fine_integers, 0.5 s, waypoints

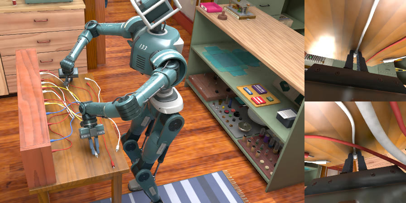R 438 -363 886, -7 -58 -81, 99 -12 0, 14. L 417 298 886, -3 58 -81, -100 -6 0, 11. Base. Camera 618 1392 1979, -32 -75 -58, -94 35 7
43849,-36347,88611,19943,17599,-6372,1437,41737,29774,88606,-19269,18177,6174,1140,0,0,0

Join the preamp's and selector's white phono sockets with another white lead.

43947,-36017,89410,19948,17673,-6317,0,41769,29580,89412,-19335,18265,6185,0,23,-5,0
